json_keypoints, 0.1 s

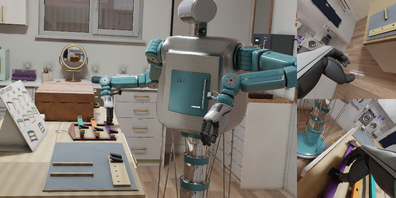R 13 -554 49, 0 -2 -100, 69 73 -2, 33, tips 15 24 123, 24 71 125, 6 72 125. L 419 276 171, 1 0 -100, -100 0 -1, 34, tips 15 -22 124, 23 -72 125, 7 -72 125. Base. Camera 1704 911 530, -81 -57 -15, -59 81 5
{"right": {"points": [13.2, -552.1, 169.3, -5.1, -573.6, 49.7, 31.2, -535.3, 48.9], "thumb": [15.0, 23.8, 122.9], "index": [23.8, 71.4, 125.2], "middle": [6.2, 71.8, 125.2]}, "left": {"points": [418.7, 275.5, 290.8, 392.2, 275.9, 170.6, 446.4, 275.8, 170.9], "thumb": [15.2, -22.4, 124.1], "index": [23.4, -71.6, 125.3], "middle": [6.7, -71.6, 124.9]}, "base": [0.0, 0.0, 0.000]}

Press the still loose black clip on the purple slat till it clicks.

{"right": {"points": [12.5, -555.9, 157.8, -6.9, -577.1, 37.9, 32.0, -536.0, 37.7], "thumb": [15.0, 20.7, 124.7], "index": [23.8, 72.4, 125.2], "middle": [6.2, 71.9, 125.2]}, "left": {"points": [419.3, 272.1, 291.9, 392.8, 272.9, 171.8, 446.9, 272.8, 172.0], "thumb": [15.4, -22.5, 124.2], "index": [23.4, -71.7, 125.3], "middle": [6.7, -72.1, 125.0]}}
